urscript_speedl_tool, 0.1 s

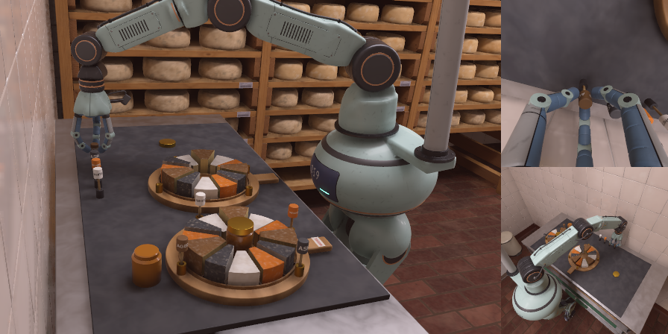R -368 480 1196, 0 100 0, 14 0 -99, 21, tips 0 -18 147, 17 10 147, -16 10 147. Base. Camera 1359, 3 39 92, 100 -8 0

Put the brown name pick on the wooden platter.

speedl(in_tool([0.000, 0.000, 0.000, 0.00, 0.00, 0.00]), a=5)
rq_move(251)
set_thumb([0.000, 0.022, 0.000])
set_index([-0.014, -0.008, 0.000])
set_middle([0.014, -0.012, 0.000])
set_base([0.000, 0.000, 0.00])
